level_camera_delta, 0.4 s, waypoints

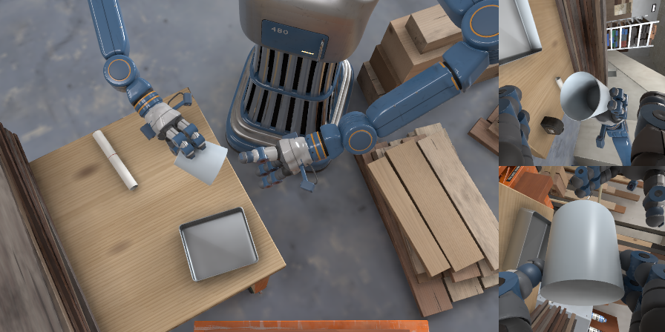R -138 1018 363, 65 25 -72, 27 -96 -9, 69, tips 0 -47 116, 15 45 117, -15 45 117. L 11 1007 321, -93 25 -26, -26 -96 0, 115, tips 0 72 116, 15 -71 117, -15 -71 117. Camera 2056, -1 95 31, 100 1 0

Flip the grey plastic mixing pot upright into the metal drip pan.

R509502509490501471485t500507499i500494499m500494499 L472512508499491528500
